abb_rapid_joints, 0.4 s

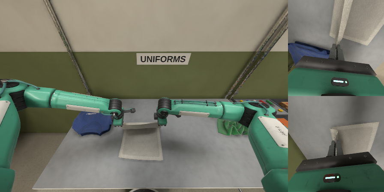R joints 76 35 -93 113 64 -82 -11, 533 -106 963, 20 1 -98, -98 -2 -20, 4. L joints 96 38 -118 116 -110 65 -5, 531 155 959, 20 1 -98, -98 -2 -20, 4. Torso joints 733. Base. Head 0 40. Camera 141 0 1534, 76 0 -65, 0 -100 0
T_ROB_R: MoveAbsJ [76.1,35.3,-93.2,113.3,63.5,-81.7,-10.8], vmax, fine, tool0;
T_ROB_R: g_MoveTo 4.5;
T_ROB_L: MoveAbsJ [95.8,37.5,-117.9,115.6,-109.7,64.7,-5.0], vmax, fine, tool0;
T_ROB_L: g_MoveTo 3.8;
Set_torso [733.4];
Set_base [0.0,0.0,0.0];
Set_head [0.0,39.9];

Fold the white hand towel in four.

T_ROB_R: MoveAbsJ [72.9,36.3,-97.5,119.7,52.7,-80.9,-2.9], vmax, fine, tool0;
T_ROB_R: g_MoveTo 0.0;
T_ROB_L: MoveAbsJ [91.8,38.0,-120.4,121.8,-122.8,65.4,5.6], vmax, fine, tool0;
T_ROB_L: g_MoveTo 3.7;
Set_torso [734.7];
Set_base [0.1,-0.1,0.0];
